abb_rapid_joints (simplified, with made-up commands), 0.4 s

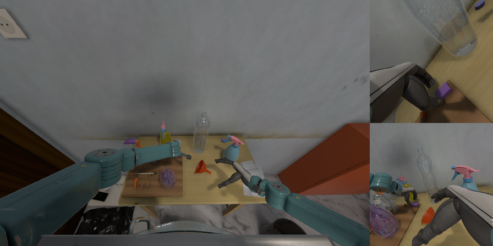R joints -3 54 -43 105 -31 3 136, 342 -163 157, 6 84 -53, 100 -7 0, 96, tips 15 -12 123, 24 106 124, 6 106 126. L joints 53 5 -95 51 17 -50 74, 522 56 49, 1 13 -99, -100 10 0, 37, tips 15 -21 124, 21 -73 125, 4 -72 126. Torso joints 484. Base. Head 0 46. Camera 104 0 743, 70 0 -72, 0 -100 0
T_ROB_R: MoveAbsJ [-3.4,54.2,-42.8,105.0,-31.4,2.8,136.1], v10, fine, tool0;
T_ROB_R: g_MoveTo 96.0;
T_ROB_R: Set_thumb [15.5,-12.3,123.0];
T_ROB_R: Set_index [23.7,106.0,124.1];
T_ROB_R: Set_middle [6.1,106.2,125.8];
T_ROB_L: MoveAbsJ [52.6,4.7,-95.1,51.4,17.4,-49.6,73.9], v10, fine, tool0;
T_ROB_L: g_MoveTo 36.9;
T_ROB_L: Set_thumb [15.2,-20.6,123.9];
T_ROB_L: Set_index [21.0,-72.7,125.1];
T_ROB_L: Set_middle [4.0,-72.3,125.6];
Set_torso [484.3];
Set_base [0.0,0.0,0.0];
Set_head [0.0,45.9];

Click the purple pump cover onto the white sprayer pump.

T_ROB_R: Set_thumb [15.4,-12.3,123.3];
T_ROB_R: Set_index [23.6,106.1,123.9];
T_ROB_R: Set_middle [6.1,106.4,125.8];
T_ROB_L: MoveAbsJ [50.0,1.0,-95.1,42.2,15.7,-44.1,74.1], v100, fine, tool0;
T_ROB_L: g_MoveTo 37.1;
T_ROB_L: Set_thumb [15.4,-20.7,124.0];
T_ROB_L: Set_index [21.1,-72.5,125.0];
T_ROB_L: Set_middle [4.0,-71.7,125.2];
Set_base [-0.1,-0.1,0.0];
